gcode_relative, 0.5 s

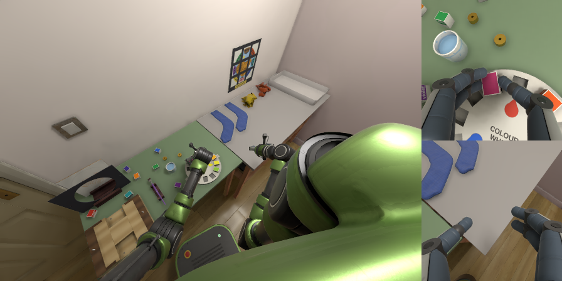R 401 -500 942, 52 -48 -71, -51 -84 19, 60, tips 0 -39 145, 12 38 147, -12 38 147. L 567 -112 833, 41 46 -79, 51 -83 -22, 18, tips 0 18 145, 12 -15 146, -12 -20 146. Base. Camera 100 -34 1610, 55 -26 -79, -43 -90 0

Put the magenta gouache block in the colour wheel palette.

T1 G91 G1 X0.0 Y0.0 Z0.0 A0.0 B0.0 C0.0 S59.7
T2 G91 G1 X0.9 Y-0.8 Z-5.2 A0.0 B0.0 C0.0 S3.6
